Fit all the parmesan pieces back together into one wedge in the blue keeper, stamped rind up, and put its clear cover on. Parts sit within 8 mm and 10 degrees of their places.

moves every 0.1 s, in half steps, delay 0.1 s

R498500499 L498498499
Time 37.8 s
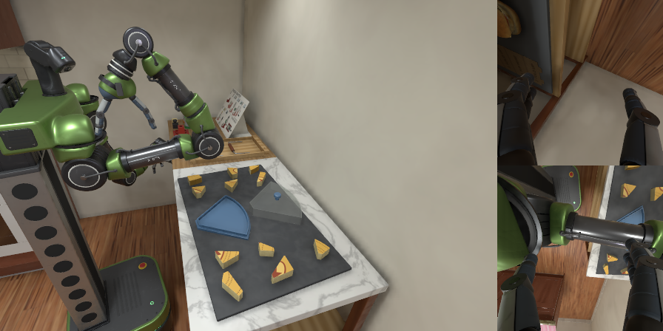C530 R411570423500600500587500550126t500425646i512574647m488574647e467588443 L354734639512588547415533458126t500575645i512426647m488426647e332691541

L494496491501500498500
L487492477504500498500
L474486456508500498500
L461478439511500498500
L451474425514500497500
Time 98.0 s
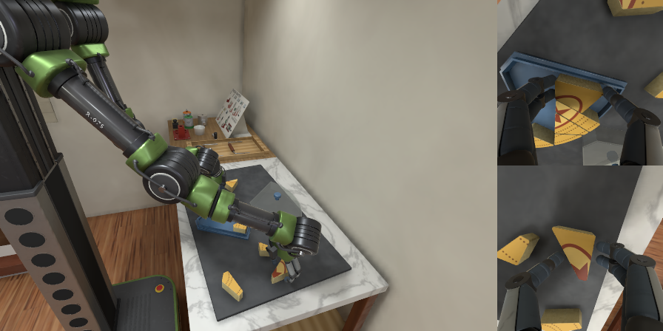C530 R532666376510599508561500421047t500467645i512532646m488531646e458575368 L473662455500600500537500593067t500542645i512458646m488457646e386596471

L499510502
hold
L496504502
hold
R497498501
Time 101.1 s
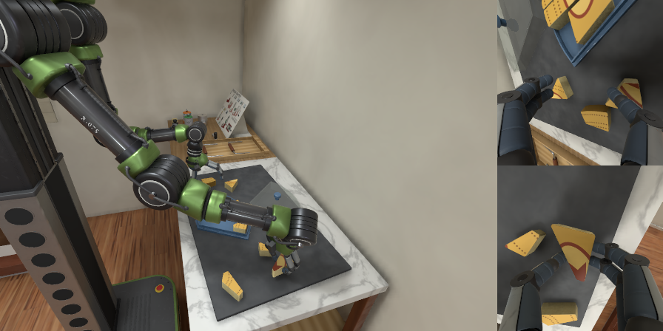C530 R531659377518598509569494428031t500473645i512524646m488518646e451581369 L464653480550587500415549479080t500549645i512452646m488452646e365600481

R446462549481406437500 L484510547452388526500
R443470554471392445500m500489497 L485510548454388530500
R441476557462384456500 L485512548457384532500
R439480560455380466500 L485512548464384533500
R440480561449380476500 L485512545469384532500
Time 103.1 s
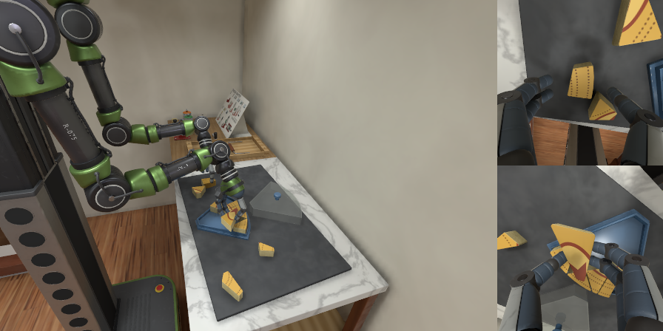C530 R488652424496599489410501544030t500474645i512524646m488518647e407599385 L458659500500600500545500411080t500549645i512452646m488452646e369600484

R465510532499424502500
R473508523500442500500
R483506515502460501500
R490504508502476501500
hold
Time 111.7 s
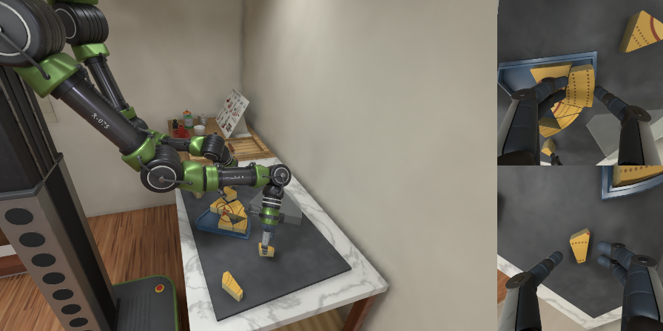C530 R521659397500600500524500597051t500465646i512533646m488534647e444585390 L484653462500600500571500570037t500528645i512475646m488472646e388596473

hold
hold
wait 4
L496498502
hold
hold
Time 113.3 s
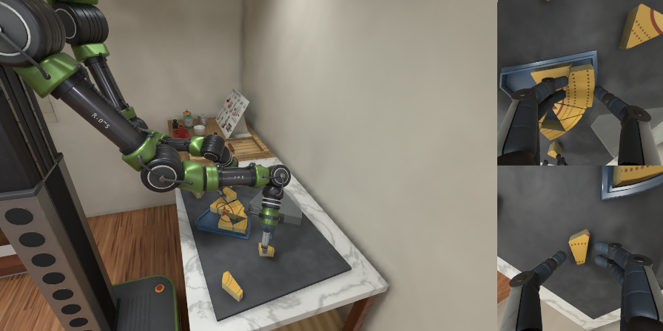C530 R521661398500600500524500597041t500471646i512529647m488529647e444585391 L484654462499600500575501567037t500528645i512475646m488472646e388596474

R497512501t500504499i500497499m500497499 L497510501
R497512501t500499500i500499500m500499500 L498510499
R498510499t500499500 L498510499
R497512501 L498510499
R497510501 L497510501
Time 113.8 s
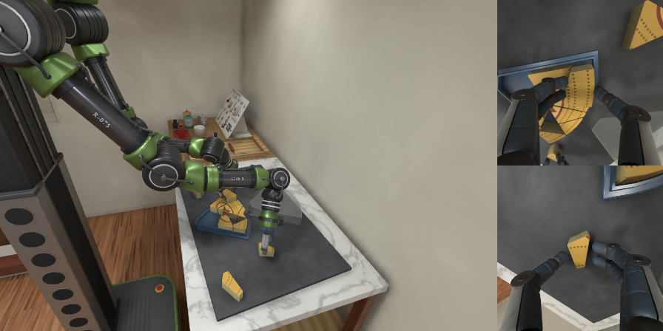C530 R521663398500600500524500597036t500473645i512526646m488526646e445584391 L484657462500600499575501566037t500528645i512475646m488472646e387596474

R497508501 L497510501
L497510501
R497500501
hold
L499500502
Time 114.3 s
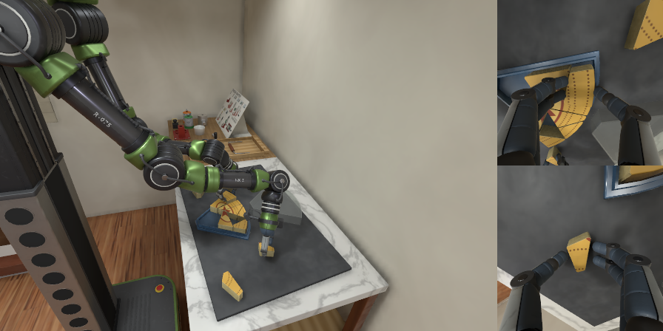C530 R521665398500600500524500597037t500472645i512527646m488527646e445584391 L484659462500600499575501566037t500528645i512475646m488472646e387596474

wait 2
L497498501
Rt500505500i500495500m500496500 Lt500495499i500504499m500504499
R498500499 L497500501t500501500i500501500m500501500
Rt500505500m500496500 Lt500502500i500498500m500498500
Rt500505500i500495500m500496500 Lt500503500i500497500m500497500
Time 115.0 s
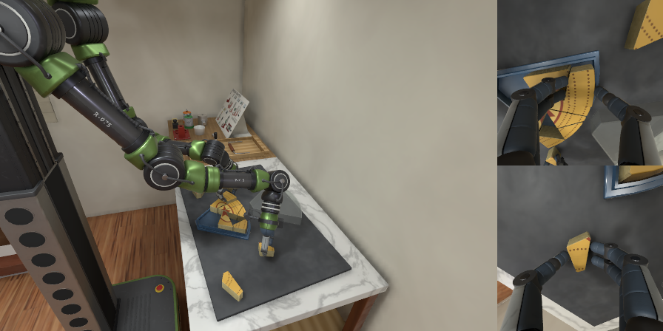C530 R521665398500600500524500597030t500476645i512523646m488524646e446584391 L484659462500600499575501566039t500529645i512475647m488472646e388596474

R497500501t500505500i500496500m500496500 Lt500503500i500496500m500496500
Rt500500499i500500501m500496500 Lt500504500i500493500m500496500
Rt500499500i500501500m500496500 L497496501
Rm500496501 L497490501i500495500
Rm500496500 L498478503500490500500
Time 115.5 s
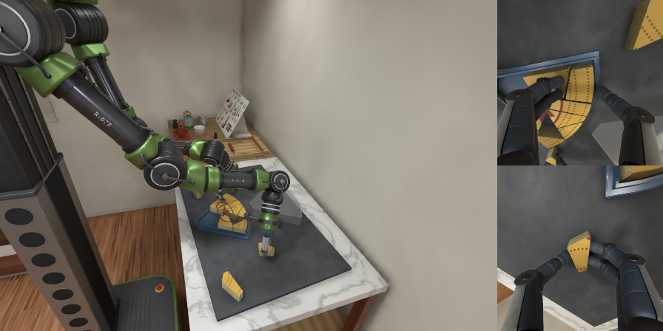C530 R521666398500600500524500597025t500478645i512522647m488518646e446583391 L484659462500600499575501566049t500534645i512468647m488467646e388596474

Rm500495500 L497462508501472498500
Rt500503499i500497499m500498499 L498460513499444494500
Rt500507498i500494499m500497499 L497470522498416492500
Ri500495499 L497484527493394486500
Rm500497498 L497490529490382479500
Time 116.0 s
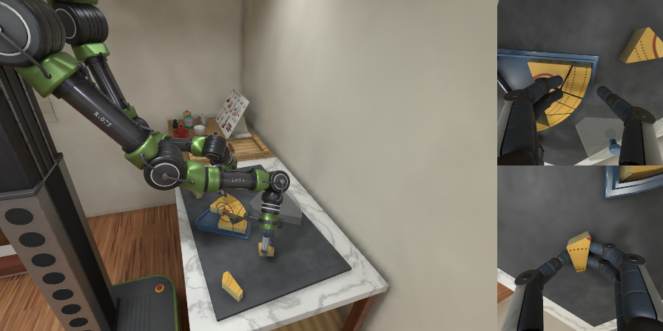C530 R521666398500600500524500597023t500479645i512521647m488516647e446583391 L484654464503600498549500587050t500534645i512467647m488467646e389595473

R497490501t500506498i500495498m500496498 L496494531486378474500
R497474501501502498500m500495498 L495496533483378472500
R492458504503506492500t500507498i500494498 L495496533477380470500
R483442511505514477500 L495496533472382470500
R464438522514532461500m500494498 L494496534468384469500
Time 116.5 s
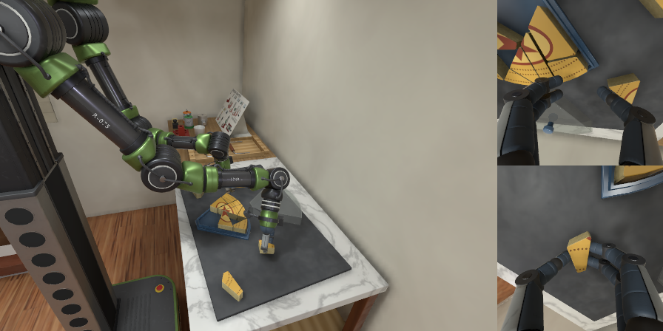C530 R521662398503600501526499597022t500479645i512521646m488516646e444585390 L484653470524597496468512594050t500534645i512467647m488467646e392595474

R443442536525552444500t500507498i500493498 L494496534462384470500
R423450548537572443500t500508497m500493498 L495496533457386471500
R408458559550586449500t500509497i500492498 L495496533453386476500
R403470568561594466500 L497498534449386483500
R398482572568596485500 L500496533448386492500
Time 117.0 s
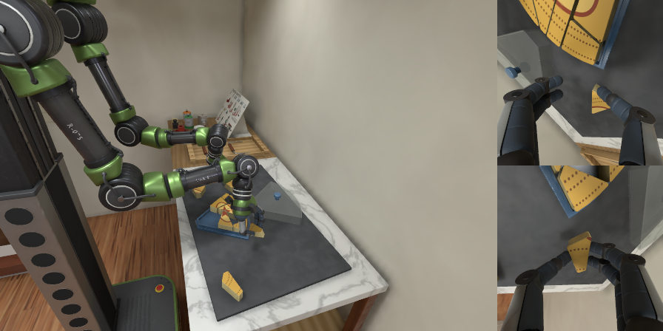C530 R509651407540591512558465574021t500480645i512521646m488516646e419596384 L484652477546589498417543535050t500534645i512467647m488467646e387596478

R397490576569596505500 L500498533447386501500
R395494579568596523500 L501500532447386511500
R396496582560596540500 L501504532449386519500
R397498583550596555500 L502508530452386526500
R401498581535594564500 L502512530455386528500
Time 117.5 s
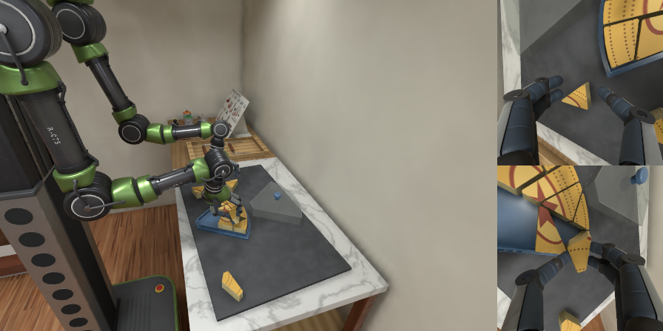C530 R489649423546587521588453501021t500480645i512520646m488516646e400600378 L485652483541591503422537449050t500534645i512467647m488467646e389596483

R408502578520590568500 L502516530460386531500
R415510571506584567500 L502516530465386532500
R428518563495574559500 L500516529470388531500
R443522551487560549500 L500514526477396528500
R459520537485544538500 L500512522484406525500
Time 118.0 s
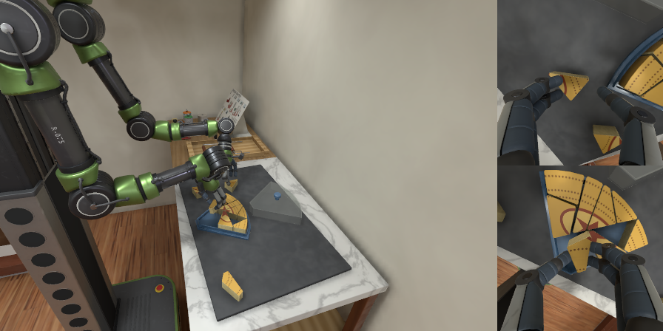C530 R471652438515598510582493444021t500480645i512520646m488516646e401600379 L485656490518598502481506402050t500534645i512466647m488467646e394594487

R472514525485528526500 L501510517489424524500
R482508512489516517500 L501508513493442522500
R490502508493508510500 L499504509496460517500
R494500501 L499502504498476511500
L498500503498486506500
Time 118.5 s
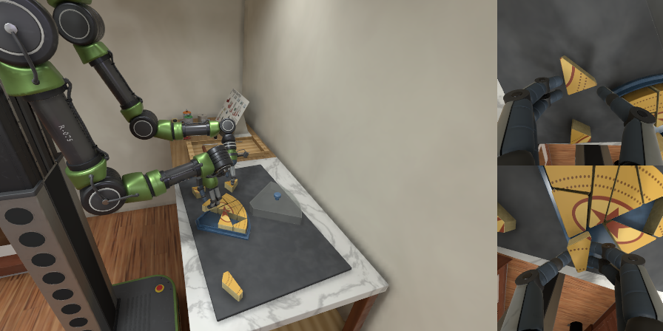C530 R466654442500600500572500431021t500480645i512520646m488516646e406599383 L485658493502600500527500404050t500534645i512466647m488467646e396593489

L497498501501494503500
hold
L498498499
hold
hold
hold
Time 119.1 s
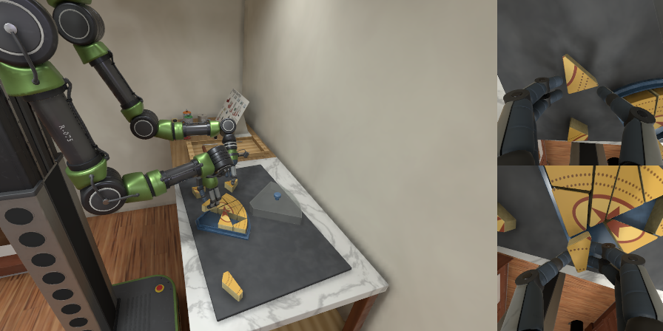C530 R466654442499600500572500431021t500480645i512520646m488516646e406599383 L485658493500600501531501405050t500534645i512466647m488467646e396593489

hold
R498500499
R499500497 L499498497
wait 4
R498500499500502500500 L496500499t500507500i500493500m500493500
R496500499500506500500 L496504499498498499500
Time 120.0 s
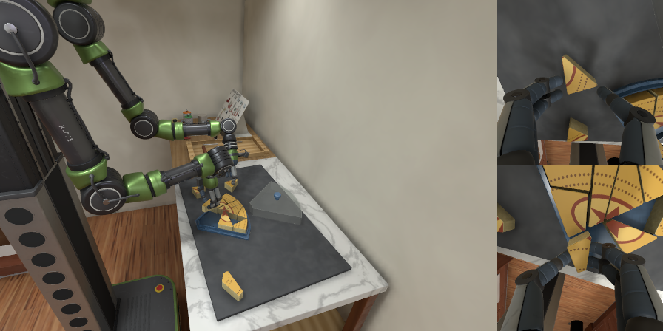C530 R466654442499600500572500431021t500480645i512520646m488516646e406599383 L486658493500600501531501405051t500534645i512466647m488467646e396593489

R496504499 L497508498
R496508499t500508498i500491497 L498510499
R497510498499502497500 L498512499
R498512499 L498512499
R498512499 L498512499
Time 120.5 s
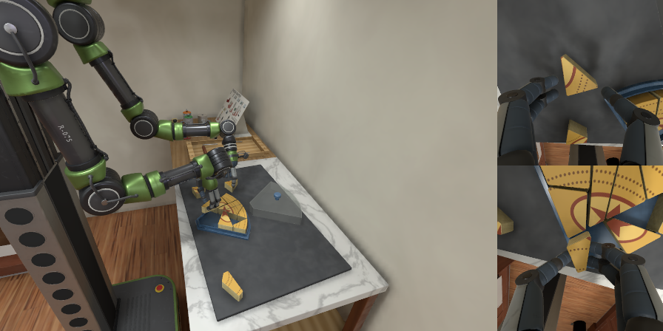C530 R466656442500600500570500428021t500479645i512520646m488516646e405599382 L485660493500600500532500405064t500541645i512460647m488460646e396593489

R498512499 L498510499
R498512499 L498510499
R498512499 L498510499
R497512501 L498512499
R497512501 L498512499
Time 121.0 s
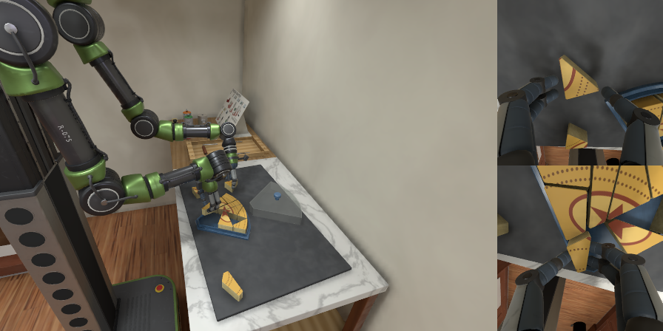C530 R466659441500600500570499428021t500479645i512520646m488516646e405599382 L485663493500600500532500405064t500541645i512460647m488460646e397593489

R498512499
R498512499
R498512499
R498512499
R498512499
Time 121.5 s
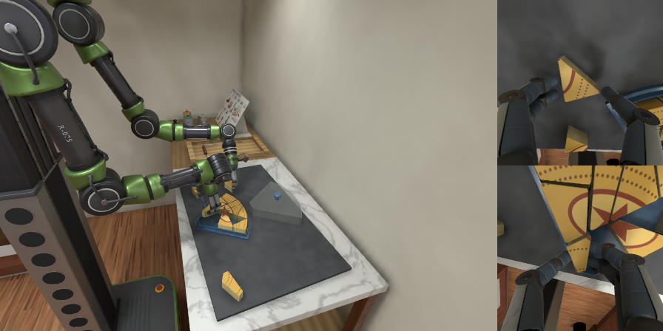C530 R466661442500600500570499428021t500479645i512520646m488516646e405599382 L486664493500600500532500405064t500541645i512460647m488460646e397593489

R498512499
R498510499
hold
hold
L498500499
hold
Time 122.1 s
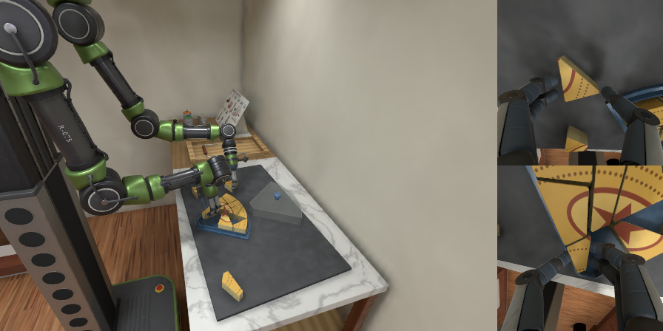C530 R466663442500600500570499428021t500479645i512520646m488516646e405599382 L485664493500600500532500405064t500541645i512460647m488460646e397593489

hold
Rt500507498i500494498m500496499 L498502499t500496500i500504500m500504500
R498500499t500502500i500498500m500499500 L497504501500502500500t500495500i500505500m500505500
Rt500499500i500501500m500501500 Li500505500
Rt500498500i500502500m500502500 Lt500495500i500505500m500505500
Rt500497500i500503500m500503500 Lt500501500i500499500m500505500
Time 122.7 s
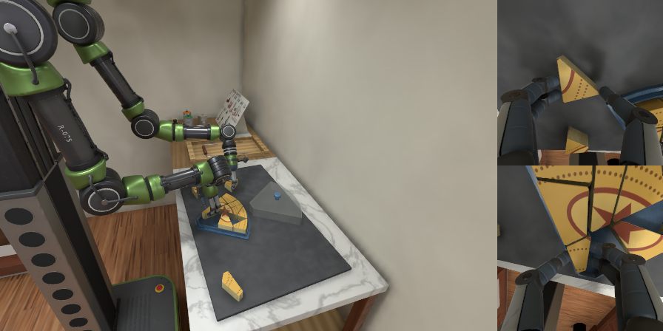C530 R466663441500600500570499428024t500478645i512521646m488517647e405599382 L485665493500600500531500405056t500537645i512463647m488464646e397593490

Rt500496500i500504500m500504500 Li500499500m500505500
R497494501t500489500i500511500m500514500 L498498499t500498500i500501500m500501500
R498488496500502500500t500491500i500509500 Lt500493499i500505499m500502499
R503470481500512500500 Lt500488498i500508499m500504499
R513454456500526500500m500505500 Li500508499m500507499
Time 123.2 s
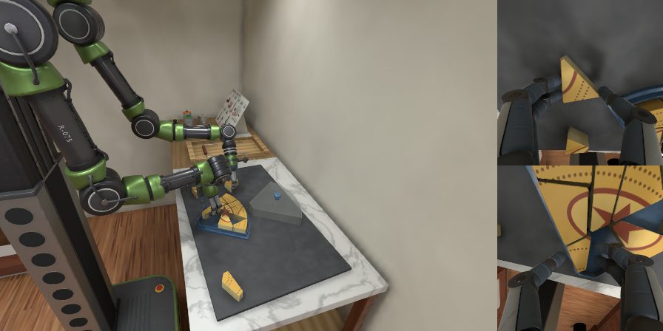C530 R466663441500600500569499428045t500468645i512531646m488529647e405599382 L485665493500600500531500405051t500535645i512466646m488467646e397593490

R526456417500548500500 Lt500492499i500507499m500509499
R538468384500568500500 L498496499t500494500i500506500m500511499
R544484361500582500500 L499482497500502500500t500494500i500506500
R547492352500590500500 L498466496501506496500t500493499m500510498
R550500348500594500500 L498448489503522485500t500492498i500505499m500510498
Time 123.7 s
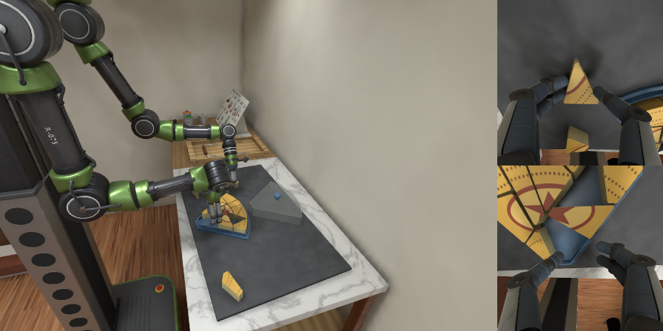C530 R473656422500600500536500407048t500467645i512532646m488532647e398600377 L485664493500600500530500405035t500527644i512475646m488473646e397593490

R551504347497594501500 L497440479505542474500t500494499m500506499
R549508346497596501500 L500444467510572466500t500495499i500504499m500504500
R549508350498592499500 L501456458516592465500t500504503i500497502m500497502
R534508391498568499500 L501472465514576476500t500501503i500501502m500501502
Lt500500502i500502501m500502501
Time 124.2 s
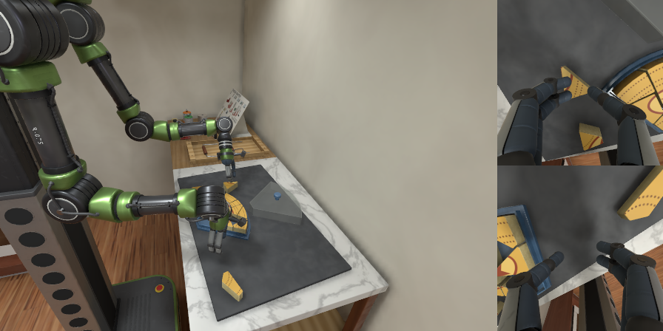C530 R483657391499600501471501404048t500467645i512532646m488532647e392600376 L486653488520598502490504401025t500521644i512478646m488480646e392595487

Lt500496500i500504500
L498498499501506498500t500495500i500505500m500505500
Lt500495500i500504500m500504500
Lt500496500i500504500m500504500
Lt500495500i500505500m500505500
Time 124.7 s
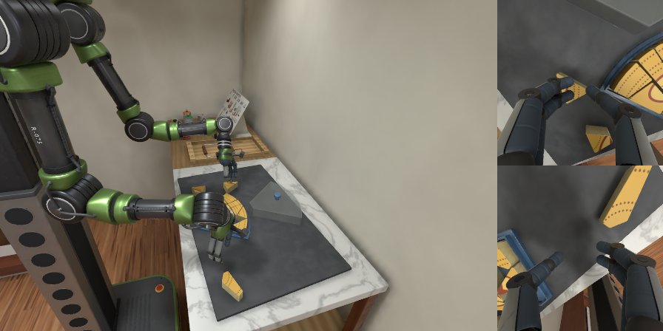C530 R484658386499600500461500408048t500467645i512532646m488532647e391600376 L486652486523597501477507403015t500516645i512483646m488485646e392595487

Lt500495500
Lt500495500i500505500m500504500
Lt500495500i500505500m500505500
Lt500495500i500505500
Rt500498500i500502500m500502500 Lt500500501i500499500m500499500
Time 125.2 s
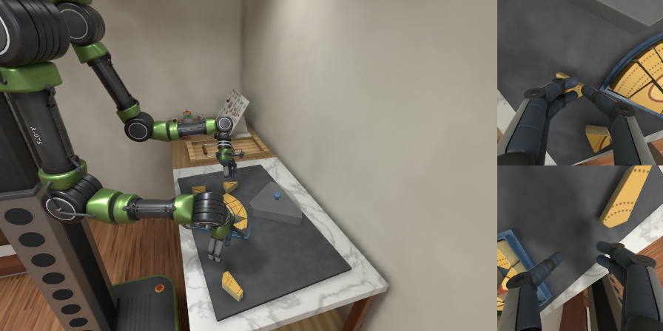C530 R484658386499600500461500408048t500467645i512532646m488532647e391600376 L486652486523597501477507403002t500509645i512489647m488491647e392595487

R502498489500506500500t500497500m500503500 L495500504499496504500t500513500i500490500m500488500
R507498476500514500500i500502500 L493504507500490512500t500522500i500481500m500479500
R515500452500528500500 L488510514498480521500t500527499i500476500m500474500
R522500431500542500500 L484516521495472530500t500528499i500472500m500472500
R528500418499550497500 L481520521495470530500t500522500i500477500m500478500
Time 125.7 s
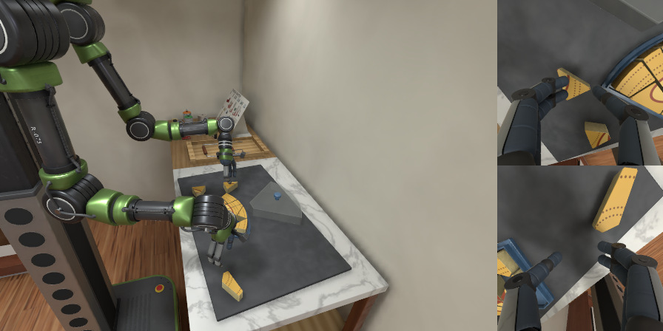C530 R486658382499600500452500412053t500464645i512534646m488534647e392600376 L485654487516599502484505401043t500531646i512471647m488471647e394594487

R529500412498552499500 L483524518494474527500
R526502421498546499500 L488520511495482518500t500506500
R521504435498538499500 L491516506498488511500
R514504454498526499500 L495508504
R507504471498516499500
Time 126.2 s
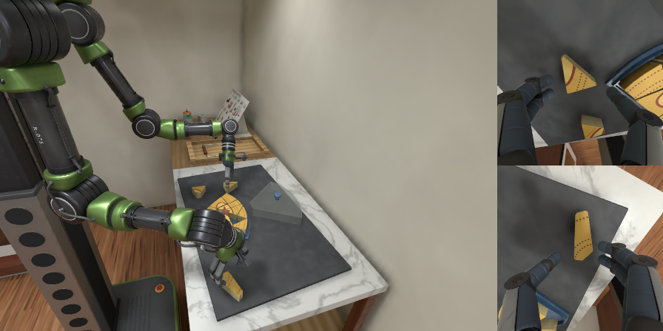C530 R492658366500600500427500432053t500464645i512534646m488534647e395600376 L483658490500600500498500400078t500548646i512453647m488453647e398592489

hold
hold
hold
hold
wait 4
L493510500500486500500t500495500i500505500m500505500
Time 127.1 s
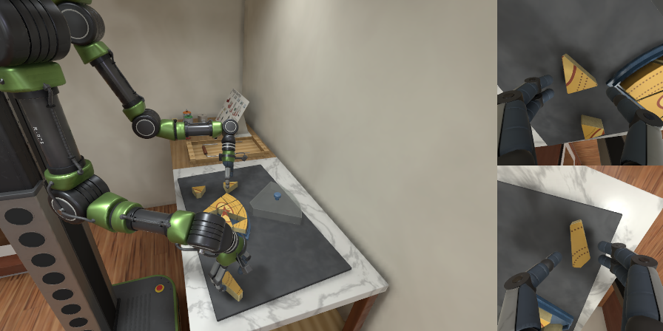C530 R492659363500600500424500435053t500464645i512534646m488534647e396600375 L482658490500600500499500400078t500548646i512453647m488453647e399592489

L491520499499474502500
L489528498499470502500t500495500
L491530499500476500500t500495500i500505500m500505500
L491526499500484500500t500495500i500505500m500505500
L496520499t500495500i500505500m500505500
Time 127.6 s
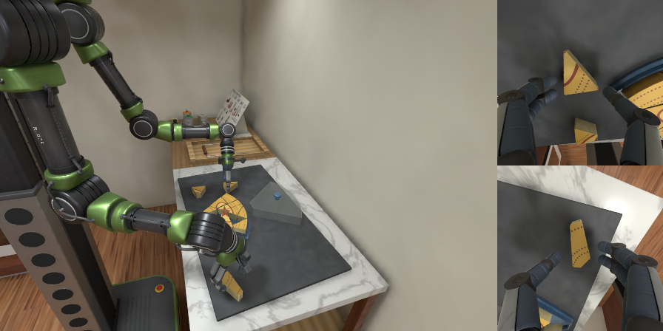C530 R492659363500600500424500435053t500464645i512534646m488534647e396600375 L481663490499600500514500401066t500542646i512458647m488459647e396593489

Lt500495500i500505500m500505500
Lt500495500i500505500m500505500
Lt500495500i500505500m500505500
R497498501 Lt500499500i500505500m500505500
Li500505500m500500499
Lt500496499i500502499m500502499
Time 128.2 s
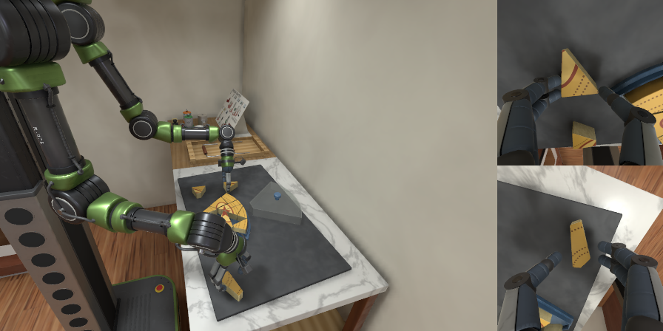C530 R492659363500600500424500435053t500464645i512534646m488534647e396600375 L481665490499600500516500401054t500537646i512465647m488465647e395593489

Lt500491498i500504499m500505499
Lt500488498i500506499m500508499
Li500507499
Li500508499m500509499
hold
L497496501
L498482499499502497500
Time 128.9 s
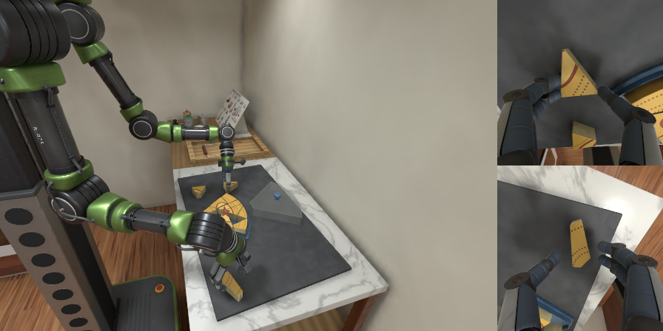C530 R492659363500600500424500435053t500464645i512534646m488534647e395600375 L481665490499600500516500401052t500535645i512466647m488465646e395593489

L498466496501506496500
L498448489502522482500
L499438480504542472500
L500436467511572462500
L504442454516596458500
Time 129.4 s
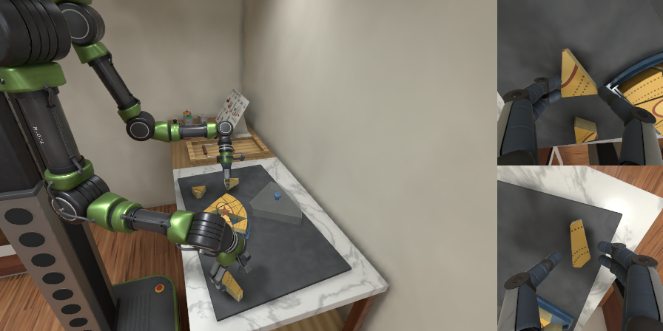C530 R492659363500600500424500435053t500464645i512534646m488534647e395600375 L481658489507600500506500400052t500535645i512466647m488465646e392595488

L506458447524610460500
L507472442529618464500
L507484442535618465500
L508488441539620466500
L508492441544618469500
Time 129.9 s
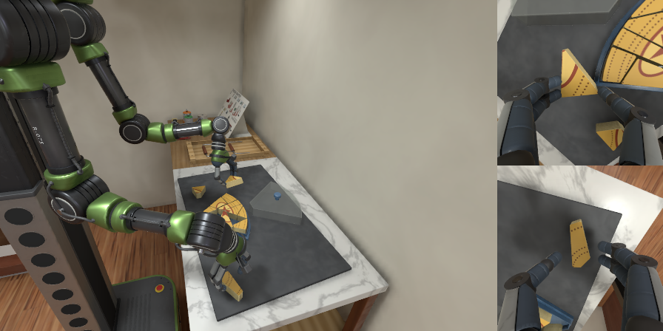C530 R492659363500600500424500435053t500464645i512534646m488534647e396600375 L484650478535594500439523424052t500535645i512466647m488465646e388596484

L509492439548618474500
L509494439551618481500
L510496437554618487500
L512498438555618496500
L514498439557616504500
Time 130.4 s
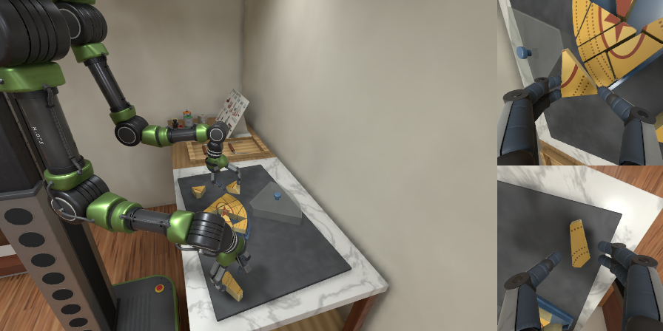C530 R492659363500600500424500435053t500464645i512534646m488534647e396600375 L486649466549587494413550503052t500535645i512466647m488465646e388596478

L514496439556616513500
L514496439553618518500
L514496439550618523500
L512496441546620525500
L514496442540620526500
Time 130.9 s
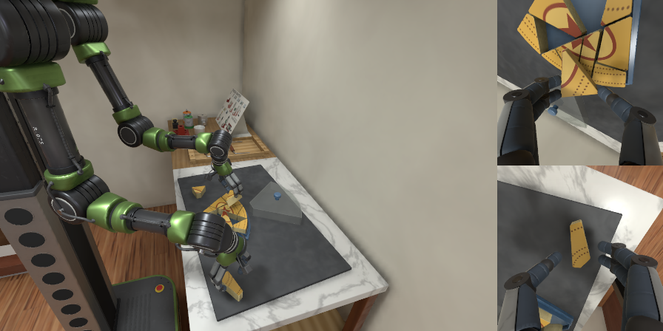C530 R492659363500600500424500435053t500464645i512534646m488534647e396600375 L489649453536593491449527581052t500535645i512466647m488465646e396593470

L514500442536622526500
L514502442531624525500
L512506441527626525500
L511510443521624523500
L511514447516618520500
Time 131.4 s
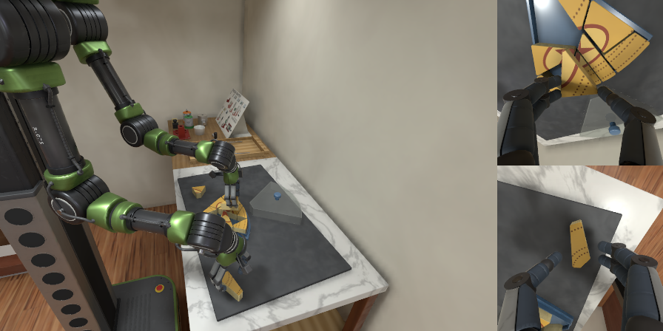C530 R492659363500600500424500435053t500464645i512534646m488534647e395600375 L492649441511599495529501596052t500535645i512466647m488465646e402589463

L510514452509606511500
L509514458506592506500
L505512467503572502500
L504510476502554501500
L501506484500536500500
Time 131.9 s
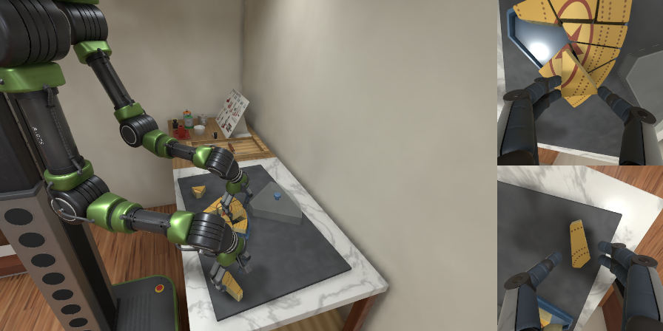C530 R492659363500600500424500435053t500464645i512534646m488534647e395600375 L495653431500600500585500552052t500535645i512466647m488465646e402588461

L499502490498522499500
hold
hold
hold
hold
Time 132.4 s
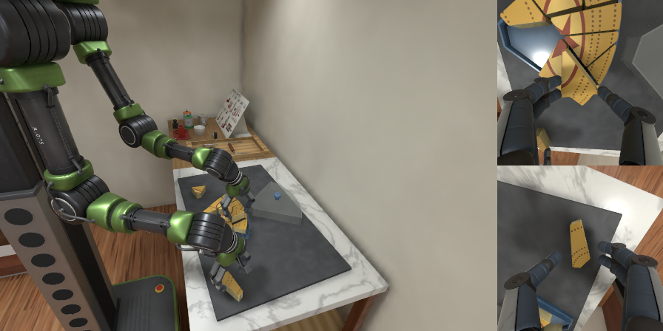C530 R492659363500600500424500435053t500464645i512534646m488534647e395600375 L495654428500600500593500537052t500535645i512466647m488465646e402589461

hold
Rt500504500i500496500m500496500 L499498502
R499500502500498500500t500505500i500495500m500495500 L501500503499500502500
R500500500500494500500t500505500 L502502504498498503500
R501502498500490500500t500505500i500495500m500495500 L502504504
R502502497500488500500t500502500i500499500m500498500 L501506503
R502502497500488500500t500505499i500496500m500496500 L499508502499500502500
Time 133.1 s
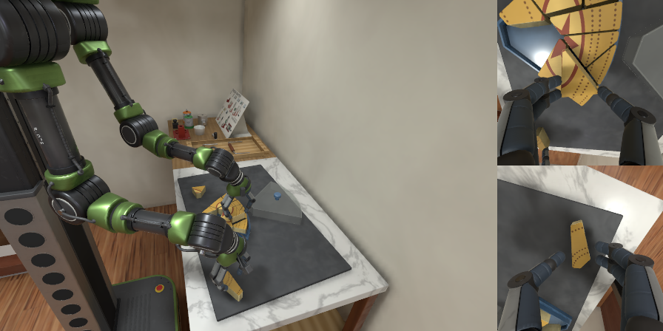C530 R493659363500600500425500433043t500469645i512529646m488530647e396600375 L495654429499600499593502538052t500535645i512466647m488465646e403588461

R502502497500490500500t500502500i500499500m500499500 L498510503
R500504500500492500500t500505499i500496499m500496499 L498510503
R499508502t500501500i500499500m500499500 L496510502
R497510501t500499500 L497510501
R497510501i500501501 L497510501
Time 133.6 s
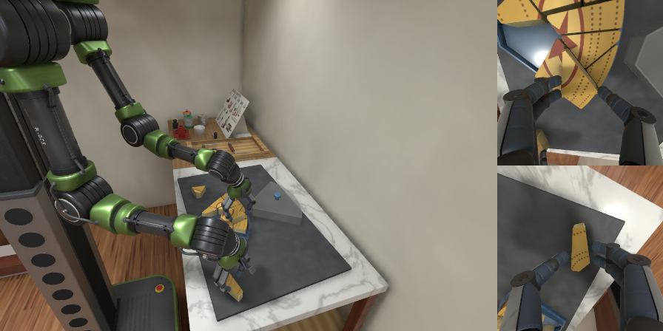C530 R493660363500600500430500429034t500474645i512526646m488526646e398600375 L496656429498600498593503538052t500535645i512466647m488465646e403588461

R497510501 L497510501
R497510501 L497510501
R496510502
R496510502
R498510503
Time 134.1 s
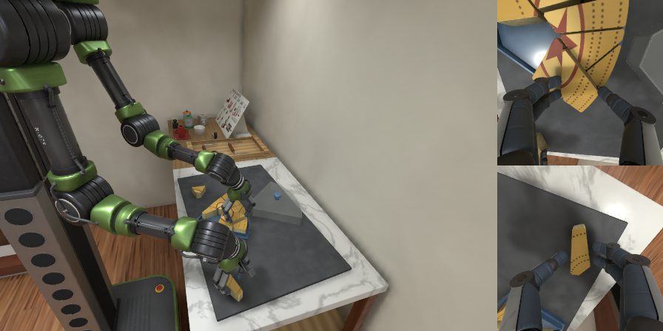C530 R493663362500600500430500428037t500472645i512527647m488526646e398600375 L496659429498600499593503538052t500535645i512466647m488465646e404588460

R499510502
hold
R497504501
R497500501
hold
